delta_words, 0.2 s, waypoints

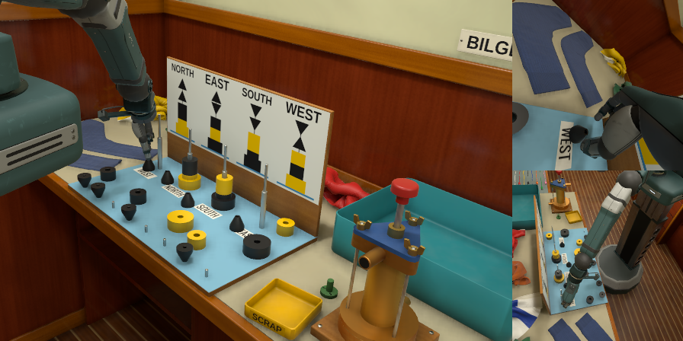R -248 516 1232, 17 98 3, -15 -1 99, 24, tips 15 19 124, 15 74 125, 6 43 75. Camera 1400, 3 41 91, 100 -6 0

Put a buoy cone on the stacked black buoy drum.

R left 1 down 9 near 1 tipaway 0 close 1t499500500i500499500m500500500
